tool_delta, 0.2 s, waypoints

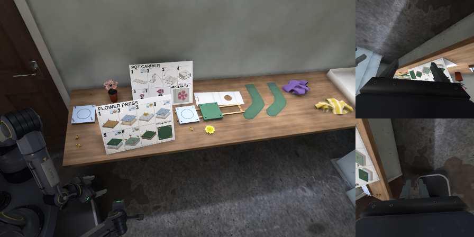R -168 1076 272, -10 88 47, 16 48 -86, 20. L -293 1054 376, 45 74 49, -74 1 67, 86. Base. Camera 1172, 7 79 60, 100 -9 0

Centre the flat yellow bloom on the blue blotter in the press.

R502501501500500500500 L500499502500500500500 B516477534
